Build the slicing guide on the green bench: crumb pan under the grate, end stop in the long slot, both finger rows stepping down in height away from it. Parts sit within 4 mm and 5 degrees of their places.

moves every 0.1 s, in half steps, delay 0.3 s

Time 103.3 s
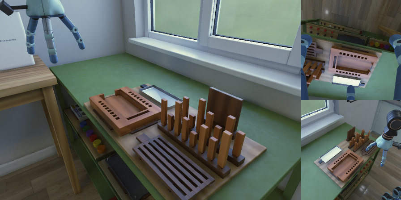C528 R434530391500600501467499595142t500418647i571541647m429541647e397448314

hold
B503502502
B511507509
B522514517
B533521525
B541526531
B547530537
B551533540
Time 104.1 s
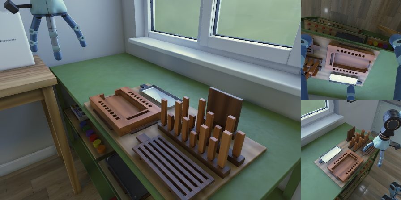C528 R434529398500600501464499593142t500418647i571541647m429541647e400448319

B553535541
B552534540
B548531537
B542528533
B534523527
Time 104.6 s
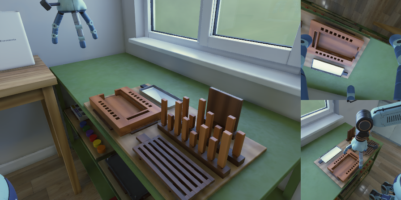C528 R437530432500600501451499587142t500418647i571541647m429541647e414448346

B526517521
B515510513
hold
hold
hold
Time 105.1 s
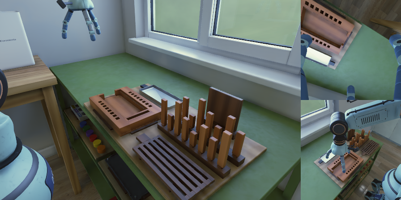C528 R436530455499600500442499582142t500418647i571541647m429541647e422448371

hold
hold
hold
hold
hold
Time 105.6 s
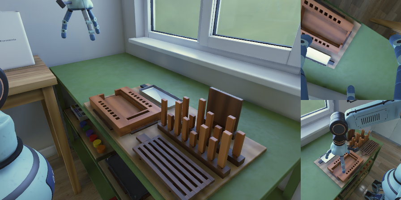C528 R435530456499600501442499581142t500418647i571541647m429541647e422448372

hold
R507508504500510500500t500508500i493496500m507496500
R514518509500524500500t500512500i490494500m510494500
R524532518500540500500t500511500i490494500m510494500
R533542523500554500500t500509499i491495499m509495499
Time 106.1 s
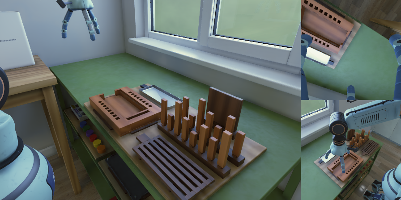C528 R436530456499600501442499582142t500418647i571541647m429541647e422448372

R538548526500564500500t500506500i491495500m509495500
R540550527501566498500t500505500i490495500m510495500
R540550527501566498500t500505500i490494500m510494500
R542548526500564500500t500507500i490494500m510494500
R542548526503564499500t500508500i490494500m510494500
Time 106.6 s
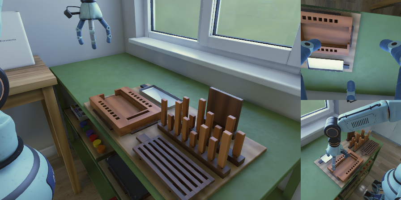C528 R444540462499600500486500599112t500434647i555532647m445532647e426451379

R542546526503564499500t500508500i490494500m510494500
R542546526501566498500t500508500i491495500m509495500
R542548526500566500500t500508500i496498500m504498500
R542548526500564500500t500509500i496498500m504498500
R542546526501564498500t500507500i499500500m501500500
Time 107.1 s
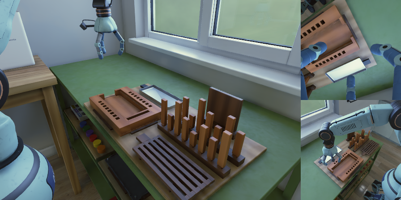C528 R455553469500600500546500589083t500445647i540523647m460523647e431459390

R542548526503566499500t500506499i489494498m511494498
R542548526503566499500t500504500i499499500m501499500
R542546526501564498500t500508499i491494498m509494498
R542548526501566498500t500503500i504502500m496502500
R542550526501566498500t500501500
